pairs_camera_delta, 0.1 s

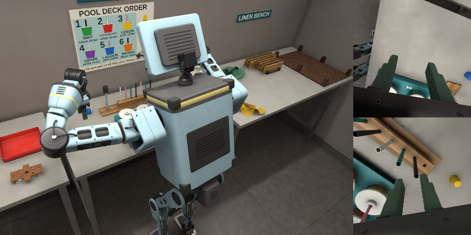R -172 -269 1693, -8 76 64, 12 -63 77, 26. L -452 -17 1237, -9 76 64, -62 -55 56, 46. Base. Camera 1086, 9 -76 -64

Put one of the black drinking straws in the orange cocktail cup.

R: position x=-1 y=+0 z=+3 rotation rx=+0.4 ry=-0.4 rz=+0.1 | L: position x=+0 y=+0 z=+0 | base forward=+0 left=+0 turn_left=+0.0
